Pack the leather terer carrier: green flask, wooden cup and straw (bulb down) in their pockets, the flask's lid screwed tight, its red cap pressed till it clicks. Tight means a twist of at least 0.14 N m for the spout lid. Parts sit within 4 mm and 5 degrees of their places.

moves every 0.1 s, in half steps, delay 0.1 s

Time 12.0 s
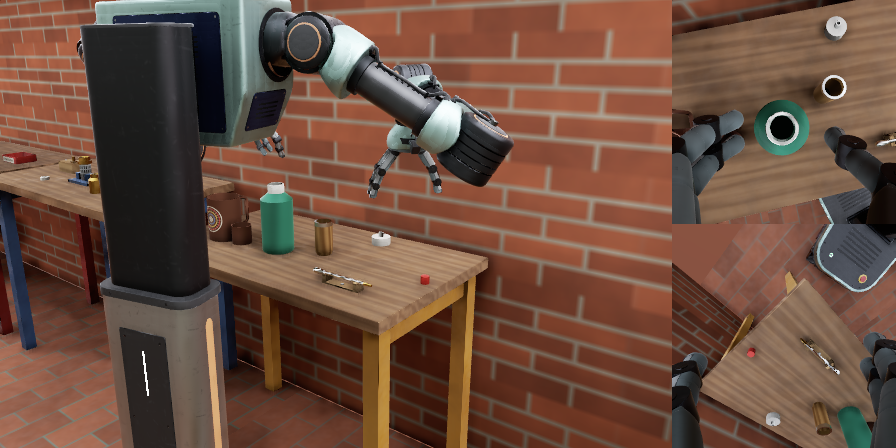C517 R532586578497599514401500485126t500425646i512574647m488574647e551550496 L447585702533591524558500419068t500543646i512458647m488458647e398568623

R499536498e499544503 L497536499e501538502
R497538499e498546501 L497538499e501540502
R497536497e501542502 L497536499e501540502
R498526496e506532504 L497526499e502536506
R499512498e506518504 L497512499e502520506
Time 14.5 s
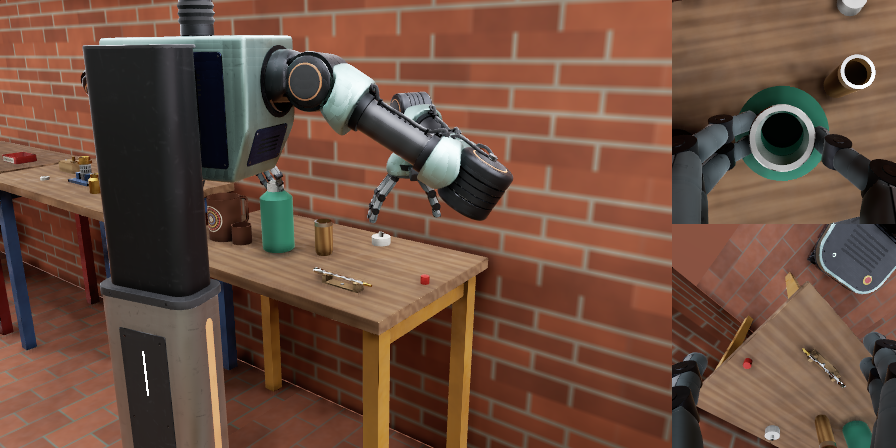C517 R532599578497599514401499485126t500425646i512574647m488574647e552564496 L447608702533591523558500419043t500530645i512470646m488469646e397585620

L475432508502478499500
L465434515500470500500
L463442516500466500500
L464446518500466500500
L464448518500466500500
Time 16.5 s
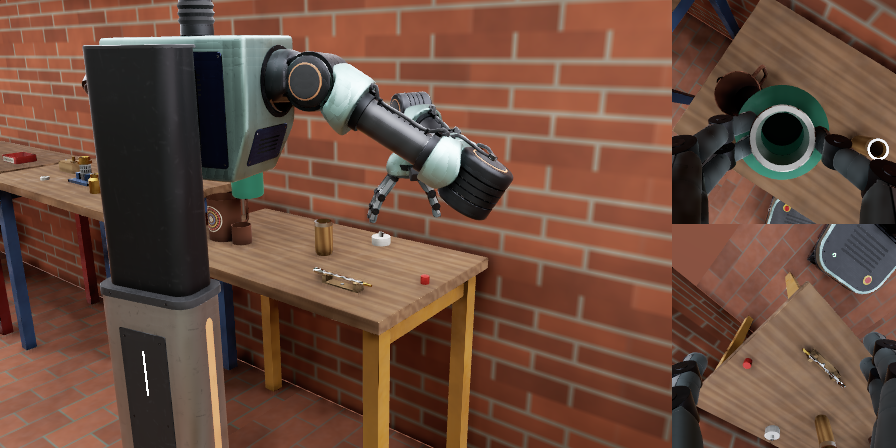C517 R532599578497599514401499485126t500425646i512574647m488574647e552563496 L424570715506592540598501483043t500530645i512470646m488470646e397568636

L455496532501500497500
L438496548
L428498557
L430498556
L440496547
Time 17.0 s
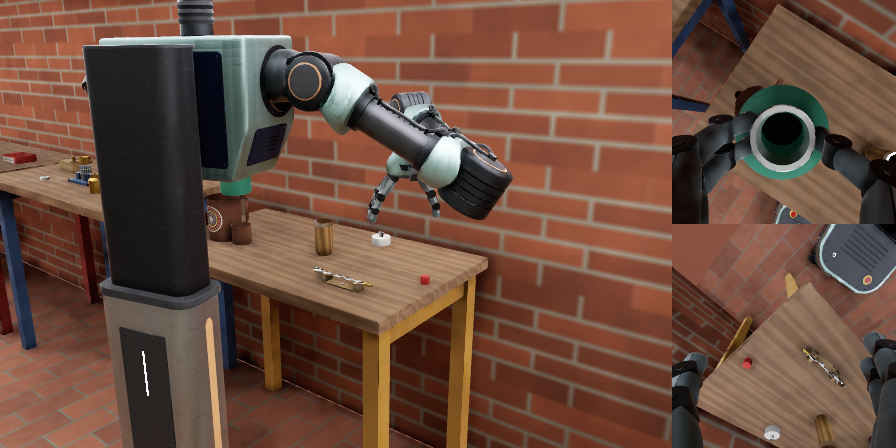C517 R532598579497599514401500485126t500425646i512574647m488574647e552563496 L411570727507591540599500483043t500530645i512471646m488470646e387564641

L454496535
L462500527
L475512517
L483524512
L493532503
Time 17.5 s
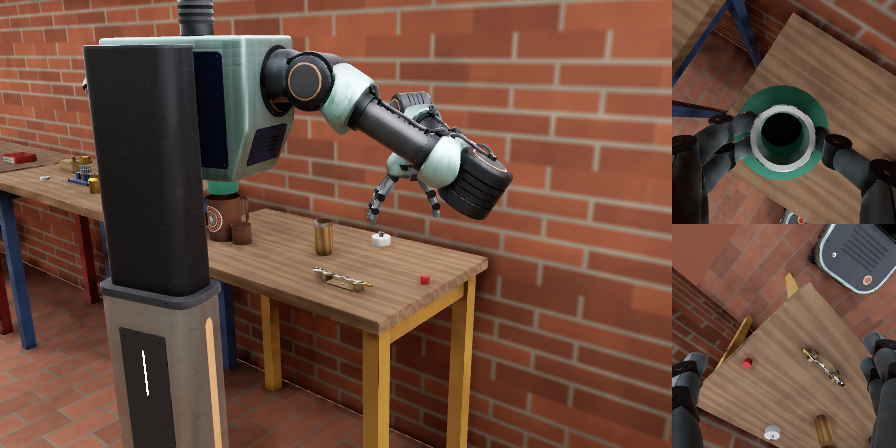C517 R532598578497599514401500485126t500425646i512574647m488574647e552563496 L401573736507591540598500483043t500530645i512471646m488470646e380557645

L497536499
L501542497
L500550496
L499560498
L499568498
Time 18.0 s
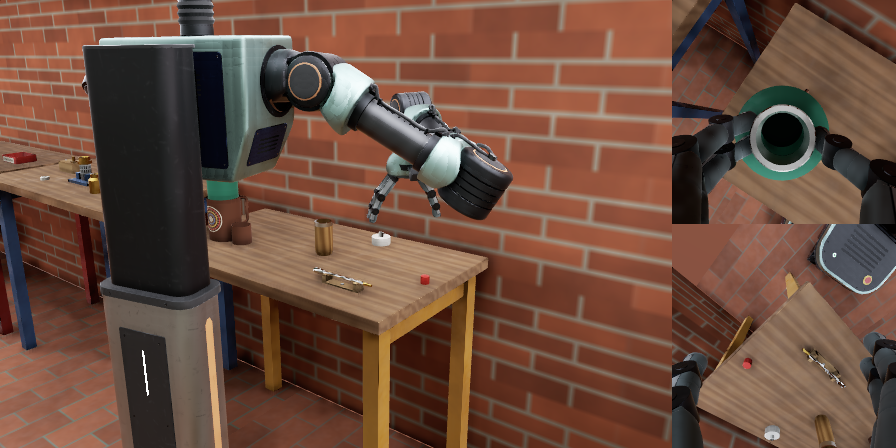C517 R532599578497599514401500485126t500425646i512574647m488574647e552563496 L400585737507591540598500483043t500530645i512471646m488470646e379562642

L499574498
L499572498
L499558498
L499542498
L499528498
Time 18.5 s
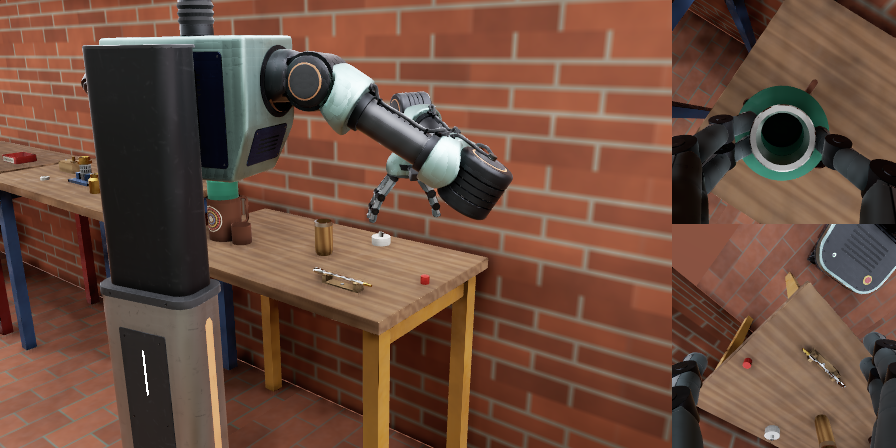C517 R532598579497599514401500485126t500425646i512574647m488574647e552563496 L400604737507591540598500483043t500530645i512471646m488470646e378569638

L498518496
L498514496
L499514498
L499508498
hold
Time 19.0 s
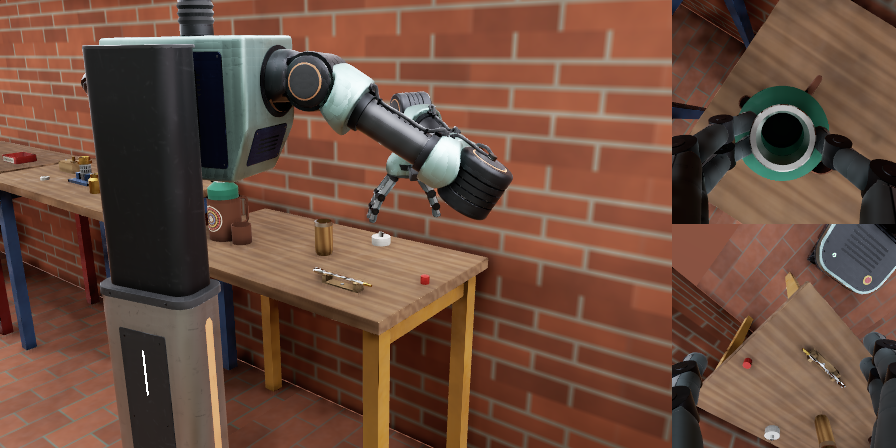C517 R532598578497599514401500485126t500425646i512574647m488574647e552563496 L400610737507591540598500483043t500530645i512471646m488470646e379571637

hold
L498502496499500498500
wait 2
L497500497t500488497i500509498m500511497
L497498497t500495499i500504499m500504499
Lt500501500i500499500m500499500
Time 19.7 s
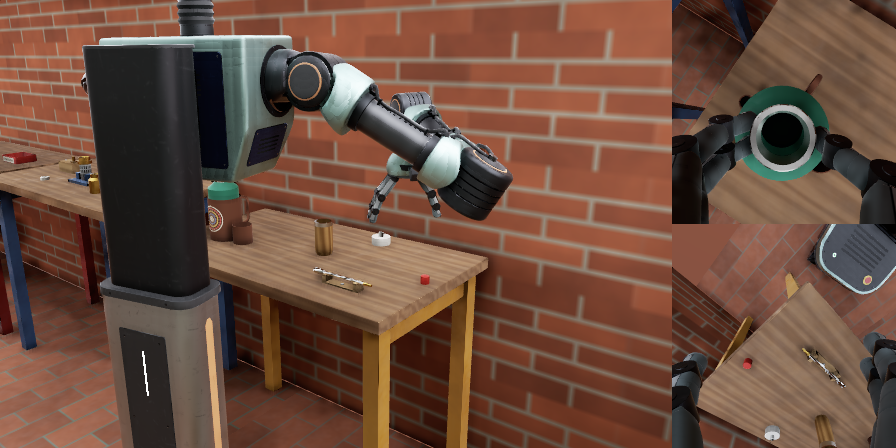C517 R532599578497599514401499485126t500425646i512574647m488574647e552564496 L401610737508591540598499483043t500530645i512471646m488470646e378571637

Lt500502500i500498500m500498500
Lt500503500i500497500m500497500
Lt500503500i500496500m500495500
L499494498t500510500i500491500m500491500
L499480498501500502500
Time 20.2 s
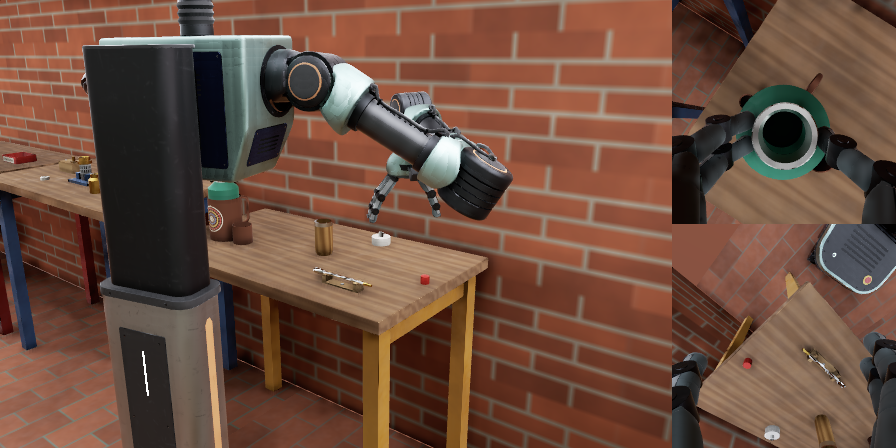C517 R532599578497599514401499485126t500425646i512574647m488574647e552564496 L400610737508591540598499483050t500534645i512468646m488467646e378571637

L499462498t500504500i500496500m500497500
L499452498t500505500i500493500m500494500
L498450496500498500500
L498460494
L495476493500496500500
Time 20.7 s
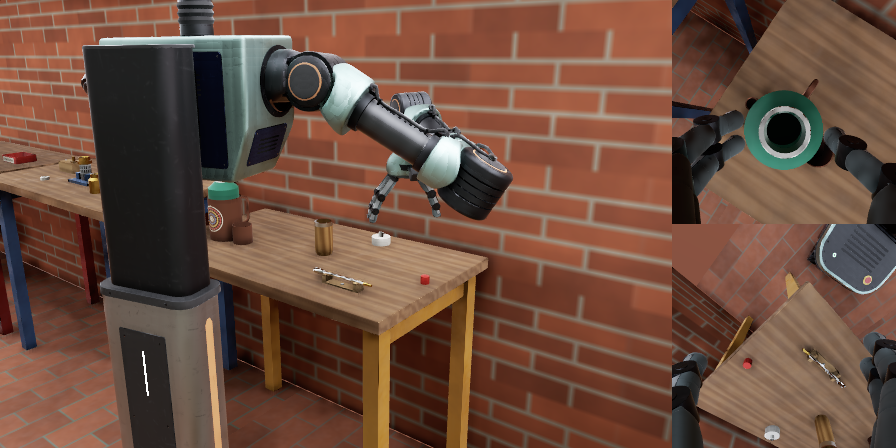C517 R532599578497599514401500485126t500425646i512574647m488574647e552564496 L400601737507591540599500483069t500544645i512458646m488458646e378569639

L495486493
hold
L498498496
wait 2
B499500497
B495498487
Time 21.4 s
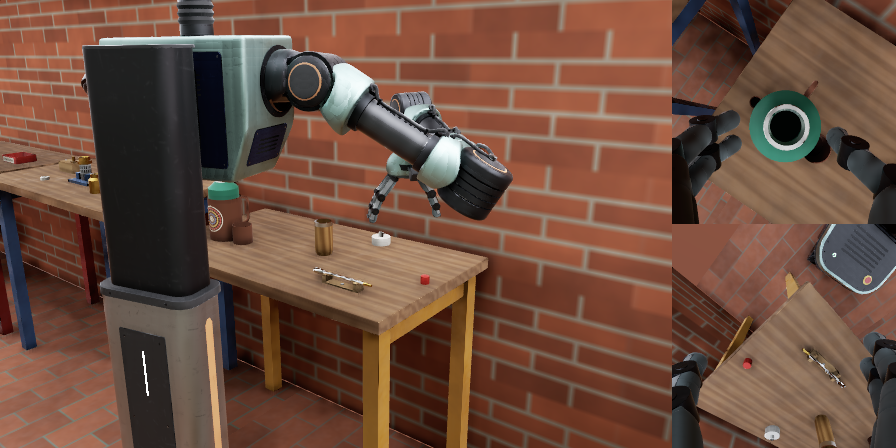C517 R532599578497599514401500485126t500425646i512574647m488574647e552564496 L400597736506591540599500485072t500545645i512456646m488456646e378568639

L499496498 B490497472
B485495458
B481494446
B477493438
B475493431
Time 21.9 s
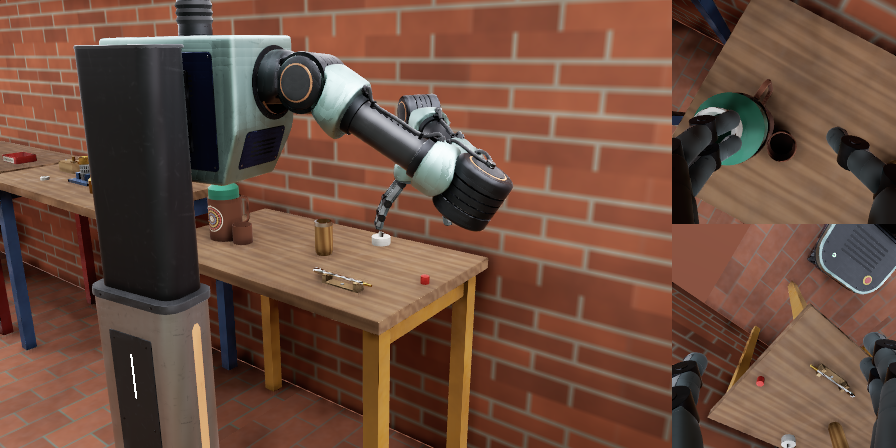C517 R536598559499599514400500497126t500425646i512574647m488574647e546563475 L423597732511591539596500473072t500545645i512456646m488456646e390568637

B474493428
B474494427
B475494430
B479494439
B482494447
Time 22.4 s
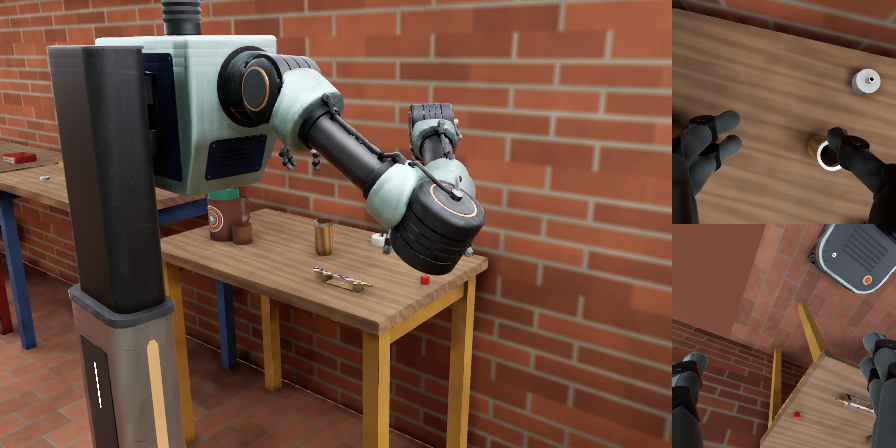C517 R536599515503599514403499523126t500425646i512574647m488574647e523563432 L473597711520591535586500449072t500545645i512456646m488456646e416568629

B486495458
B490497472
B495499487
hold
hold
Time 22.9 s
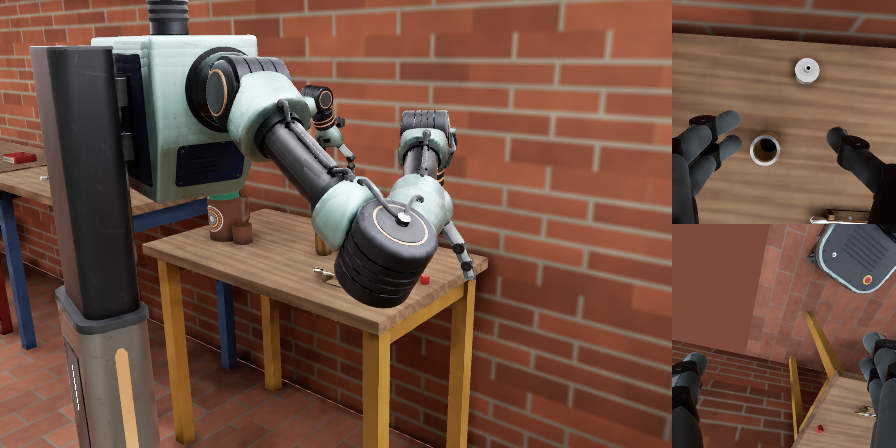C517 R532599493504599513407499536126t500425646i512574647m488574647e508564413 L496597695525591532578501438072t500545645i512456646m488456646e428568622

hold
hold
hold
hold
hold
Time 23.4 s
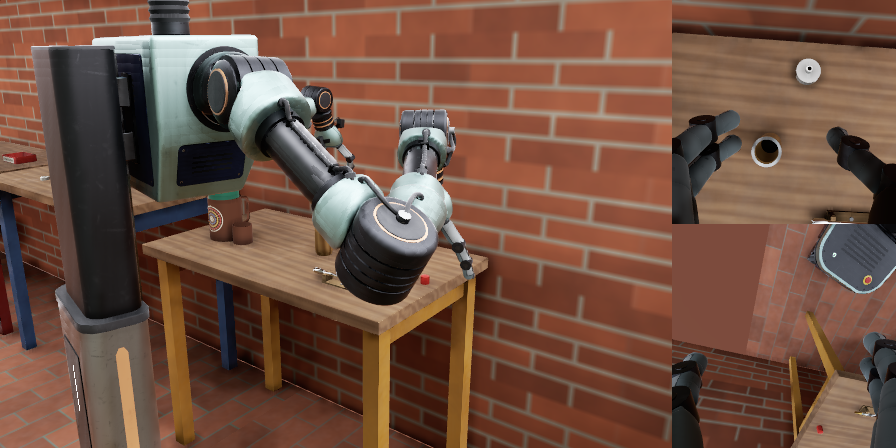C517 R532599494504599513407500536126t500425646i512574647m488574647e508563413 L495597696525591532578500438072t500545645i512456646m488456646e428568623

hold
hold
L489520494500494500500
L480546489500488500500
L472566486500484500500
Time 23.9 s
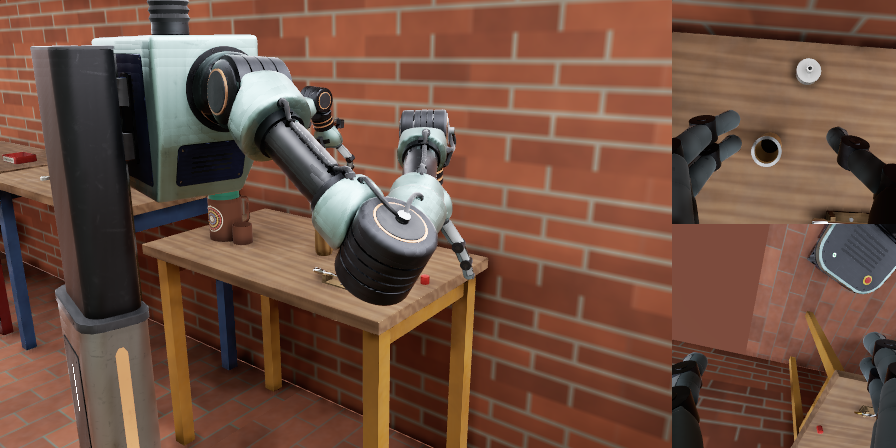C517 R532599494504599513407499536126t500425646i512574647m488574647e508564413 L495599696525591532579500439072t500545645i512456646m488456646e427569622

L471574484499482498500
L471578482500482500500
L471574484500482500500
L477558486500486500500
L483538492500490500500
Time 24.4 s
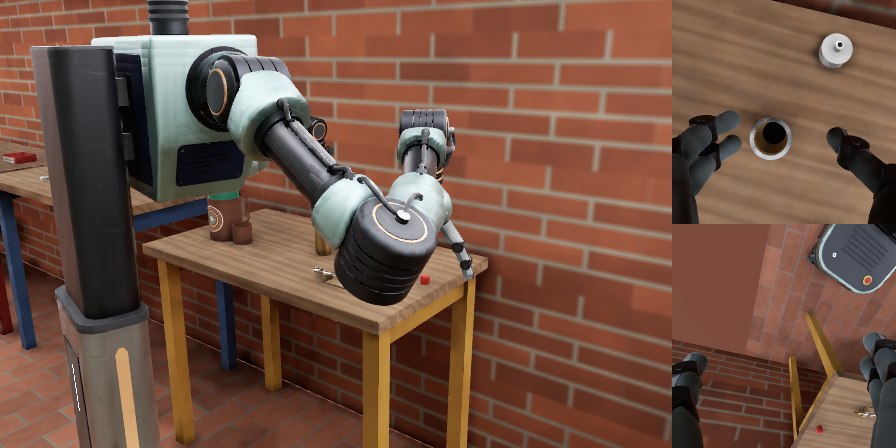C517 R532598494504599513407500536126t500425646i512574647m488574647e508564413 L487619692519591536588500453072t500545645i512456646m488456646e420580616

L490520496500494500500
L495506498
hold
L497498499
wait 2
L492518501
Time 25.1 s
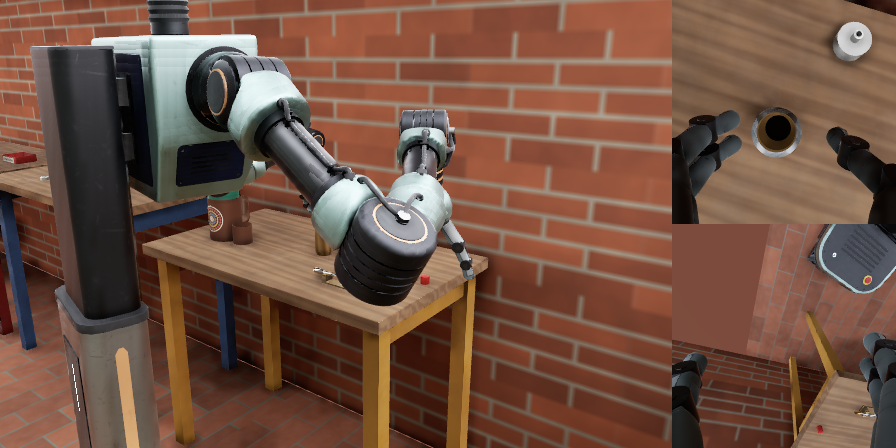C517 R532599494504599513407500536126t500425646i512574647m488574647e508564413 L485625691517591537590500457072t500545645i512456646m488456646e418582615

L487538501
L489548500
L496546500
L497536499
L497528499t500496500i500505500m500504500
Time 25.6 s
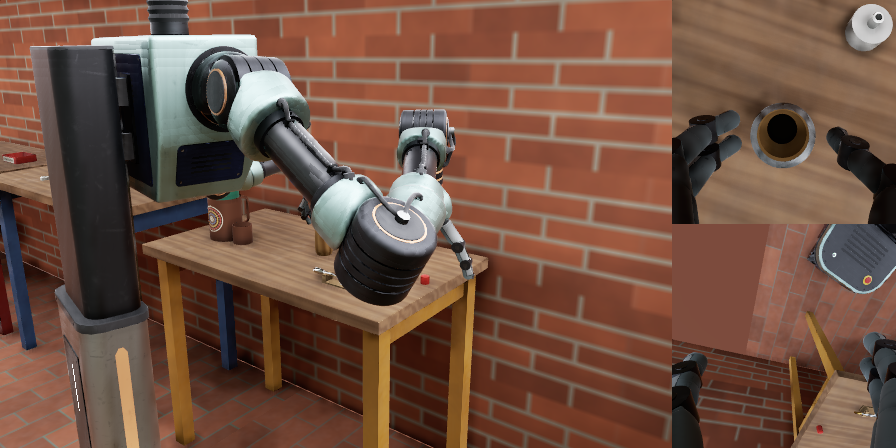C517 R532598494504599513407500536126t500425646i512574647m488574647e508564413 L483636692517592536590500457072t500545645i512456646m488456646e417583614

L499516498t500488500i500512500m500512500
L499506498t500488500i500512500m500512500
Lt500488500i500512500m500512500
Lt500499500i500501500m500501500
Lt500496499i500503500m500502500
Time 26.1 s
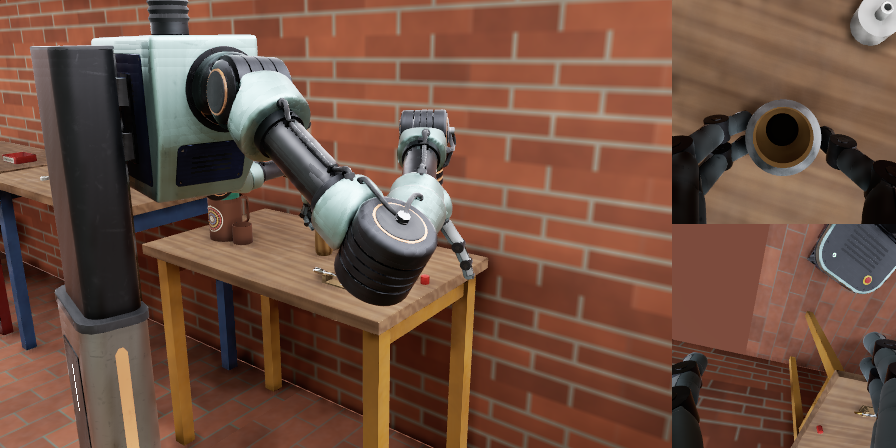C517 R532598494504599513407500536126t500425646i512574647m488574647e508564413 L483639692517591537590500457051t500534646i512466646m488467647e418583613

Lt500491498i500506499m500506499
L497494499t500486497i500510498m500510498
L494472501500498500500t500488497
L486450504502494499500t500487497i500512498m500511498
L459448511502482499500
L428458520500472500500t500487497
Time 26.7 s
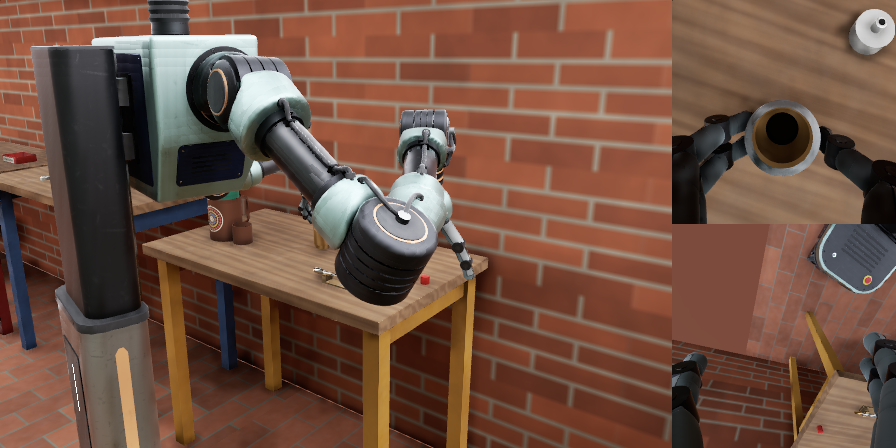C517 R532599494504599513407499536126t500425646i512574647m488574647e508564413 L482632692516591538592500460048t500532645i512468646m488468646e416583614

L413468526500466500500i500511498
L410476528500462500500
L413480526500462500500
L413480526500462500500
L413480526500462500500
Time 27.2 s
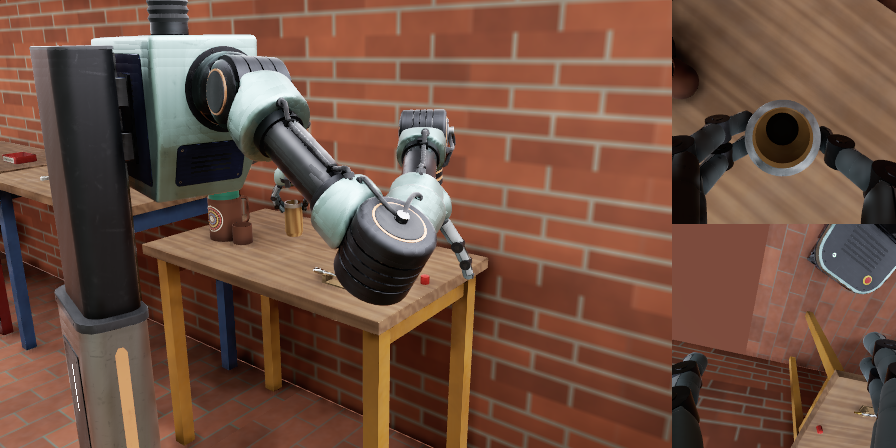C517 R532598494504599513407500536126t500425646i512574647m488574647e508564413 L458625700503591541600500493048t500532645i512468646m488468646e403582619

L411480525500462500500
L411480527500464500500
L415482525500464500500
L432484520500472500500
L449488513501480502500
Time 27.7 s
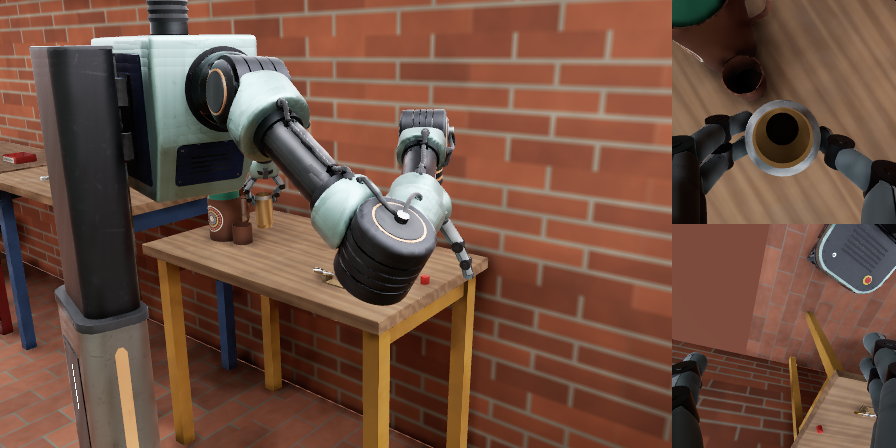C517 R532598494505599513407500536126t500425646i512574647m488574647e508564413 L435621708489591540596500527048t500532645i512468646m488468646e390576624

L474492505501488502500
L489494500
hold
L499498498500500500500
hold
hold
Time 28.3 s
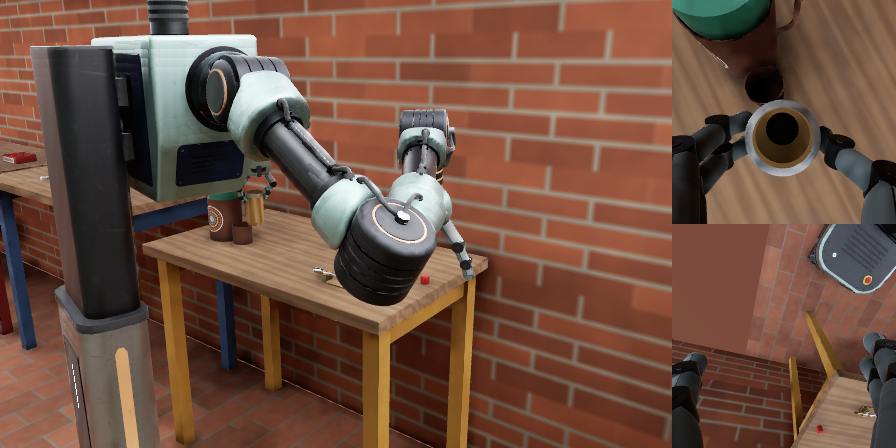C517 R532598494505599513407500536126t500425646i512574647m488574647e508564413 L430620710486591539594500534048t500532645i512468646m488468646e388574626

L476496521
L453496542
L448498546
L454500541
L467506529
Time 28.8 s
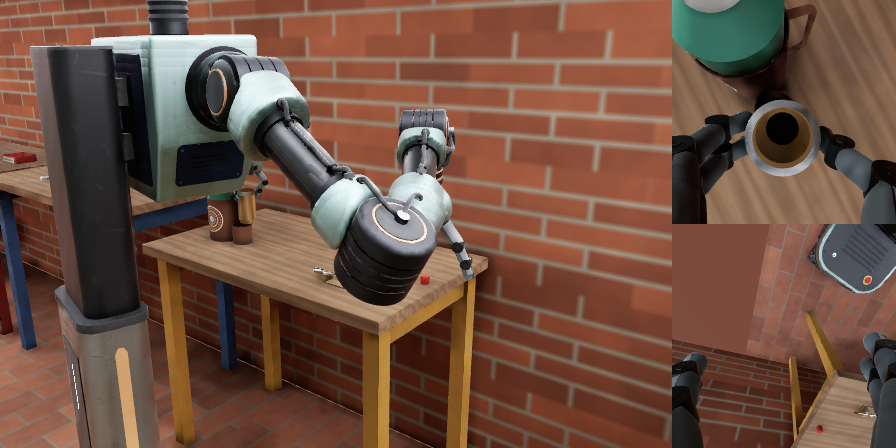C517 R532598494505599513407500536126t500425646i512574647m488574647e508564413 L422620718486591539594500534048t500532645i512468646m488468646e386570629

L476512521
L487522510
L494530502
L499540498
L499546498
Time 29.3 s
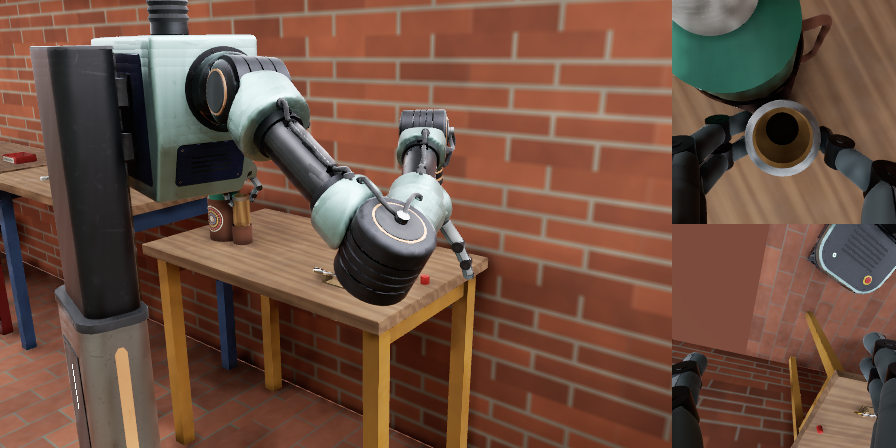C517 R532598494505599513407500536126t500425646i512574647m488574647e508564413 L418627723486591539594500534048t500532645i512468646m488468646e388569630

L499542498
L499534498
L497524499
L498518496
hold
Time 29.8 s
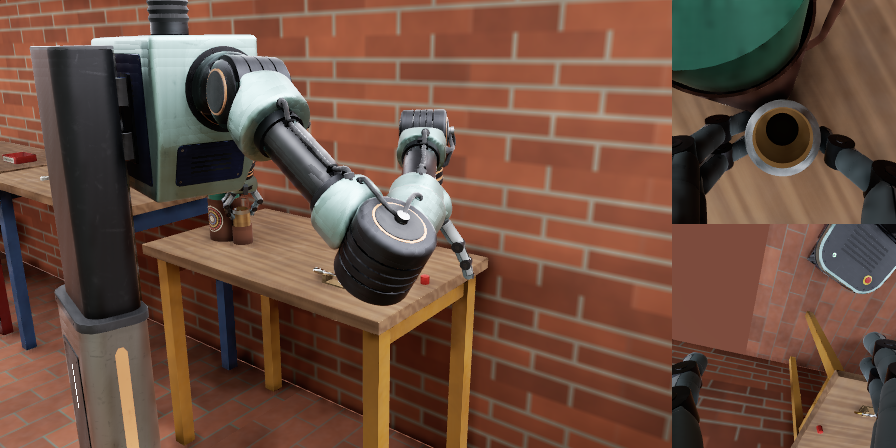C517 R532598494505599513407500536126t500425646i512574647m488574647e508564413 L417637723486591539594500534048t500532645i512468646m488468646e393571629

hold
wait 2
Lt500493499i500506499m500505499
L497500499499500498500t500501500i500501500m500501500
Lt500502500i500498500m500498500
Lt500502500i500497500m500497500
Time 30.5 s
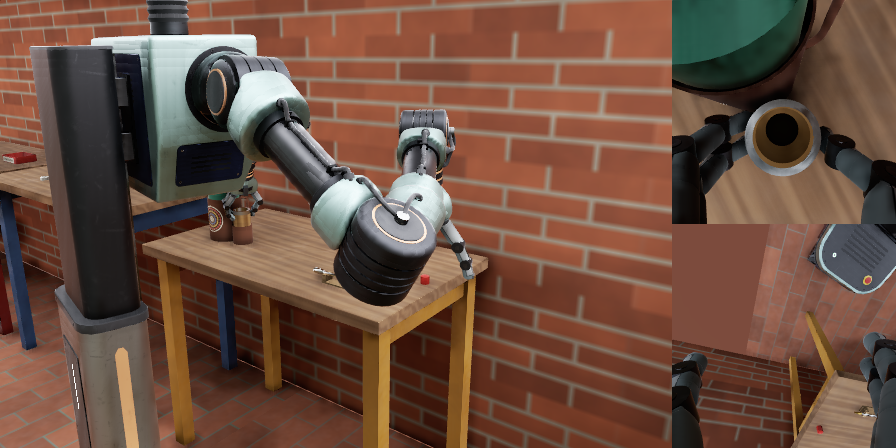C517 R532598494504599513407500536126t500425646i512574647m488574647e508564413 L417637723486591539594500534049t500533645i512467646m488468646e393571629

Lt500503500i500496500m500496500
Lt500508500i500492500m500492500
R500500496t500503500i500497500m500497500 L499492498
R513508495500498500500t500512500i500489500m500489500 L499472498
R529518492498496501500i500488500m500488500 L500448496t500496500i500504500m500504500
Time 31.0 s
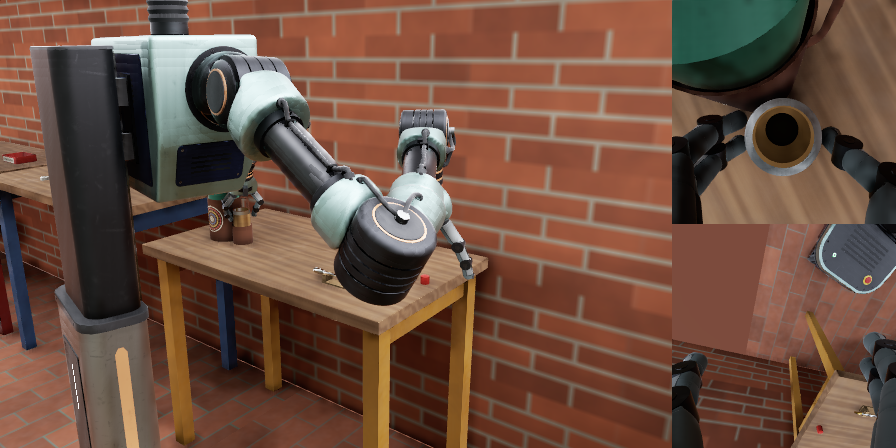C517 R532599494505599513407500536126t500426646i512573647m488573647e508563413 L418638723486591539594500534063t500541645i512460646m488461646e393571629

R537524489497494499500t500510499i500489499m500489499 L511444485498510501500t500488500i500512500m500512500
R539526490497494499500t500507499i500490499m500490499 L522452471496522500500t500488500i500512500m500512500
R537524489498494501500t500506500i500489500m500489500 L530472459495530498500t500488500i500512500m500512500
R537524489496494502500t500506500i500488500m500488500 L536486452495536498500t500488500i500512500m500512500
R539526490496494500500t500506500i500487500m500487500 L539496449493538499500t500495500i500504500m500504500
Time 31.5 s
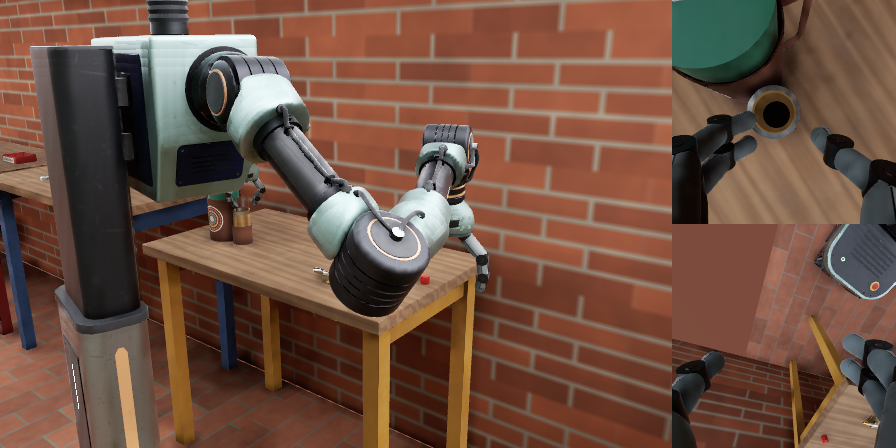C517 R541605492503599511405500531096t500441645i512555646m488555646e506569416 L422626717492592538598500521043t500530645i512470647m488471647e384571628

R540524492497494499500t500507500i500488500m500488500 L540500450494538501500t500496499i500503499m500503499
R539526490497494499500t500508500i500488500m500488500 L542502450494538501500t500498500i500502500m500502500
R539526490497494499500t500509500i500488500m500488500 L542504450493538499500t500496500i500504500m500504500
R537524491497494499500t500509500i500488500m500488500 L542504450493538499500
R539524490497494499500t500509500i500495500m500495500 L542504450494538501500t500499500i500501500m500501500
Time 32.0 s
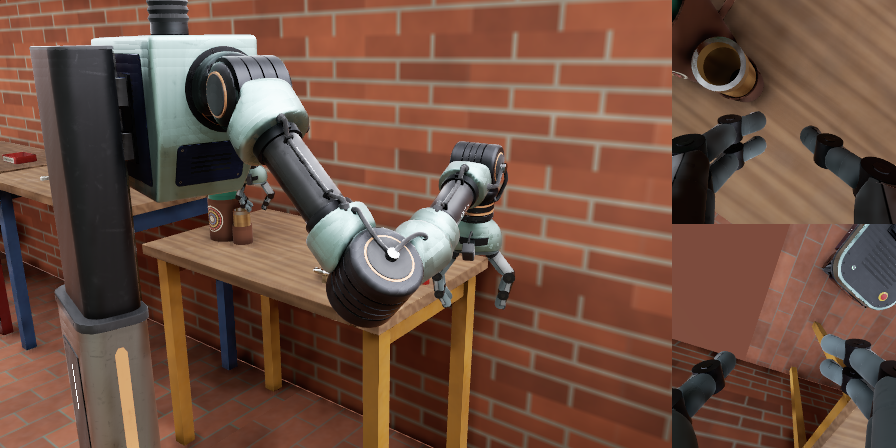C517 R552612489502600508403500525068t500452646i512537647m488537647e505576422 L433627704505594533599500485027t500522645i512478646m488478646e377573625

R539524490497494499500t500509500i500495500m500495500 L540502450494538501500t500494498i500504499m500504499
R537526491498494501500t500512500 L541502452494538502500t500499500i500501500m500501500
R537524491497494499500t500504500i500499500m500499500 L541504452494536502500t500495499i500503499m500503499
R540524492496494500500t500505499i500494499m500494499 L542504450494538502500t500502501i500501501m500500501
R540524492497494499500t500503500i500499500m500499500 L540502450493538503500t500499500i500501500m500501500
